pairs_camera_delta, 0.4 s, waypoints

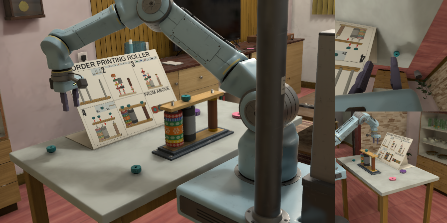R -319 -15 1206, 6 95 30, -43 29 -85, 42. Base. Camera 489, -5 -95 -30

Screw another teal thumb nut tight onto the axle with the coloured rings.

position x=-67 y=+55 z=+29 rotation rx=-1.6 ry=-27.3 rz=-8.3 | base forward=+0 left=+0 turn_left=+0.0
